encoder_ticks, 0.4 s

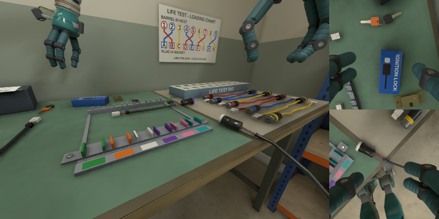R joints 108 83 -57 123 -71 99 -1, 415 -230 966, 0 0 -100, -38 -93 0, 51, tips 0 -35 145, 12 33 146, -12 33 147. L joints 123 57 -84 62 -89 103 37, 632 291 954, -4 26 -97, 99 11 -1, 72, tips 0 45 145, 12 -43 146, -12 -44 146. Torso joints 379. Base. Head -4 20. Camera 188 -7 943, 94 -6 -34, -7 -100 0
3275,2998,1402,3443,1235,3176,2042,51,0,-35,145,12,33,146,-12,33,147,3442,2696,1094,2759,1040,3221,2468,72,0,45,145,12,-43,146,-12,-44,146,379,0,0,2048,2003,2276

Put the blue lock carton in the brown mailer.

3275,2998,1402,3443,1236,3175,2041,51,0,-34,145,12,33,147,-12,32,146,3427,2649,1086,2691,1022,3195,2445,72,0,45,145,12,-44,146,-12,-44,146,379,0,0,2048,2004,2276
